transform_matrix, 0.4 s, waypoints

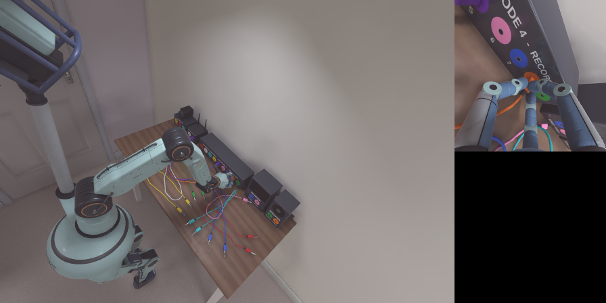R 628 -147 860, 86 0 -51, 26 -87 43, 5, tips 0 -13 145, 3 2 142, -12 8 146. Base. Camera -31 -554 1889, 56 41 -72, 72 -67 18
matrix: 0.442 0.260 0.858 0.628 0.502 -0.865 0.004 -0.147 0.744 0.429 -0.513 0.860; gripper: 0.005; thumb: 0.000 -0.013 0.145; index: 0.003 0.002 0.142; middle: -0.012 0.008 0.146
base: 0.000 0.000 0.000

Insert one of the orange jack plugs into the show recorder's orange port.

matrix: 0.442 0.261 0.858 0.626 0.502 -0.865 0.004 -0.145 0.743 0.429 -0.513 0.859; gripper: 0.008; thumb: 0.000 0.007 0.134; index: -0.011 -0.006 0.131; middle: 0.012 -0.010 0.127
base: -0.001 0.000 0.000
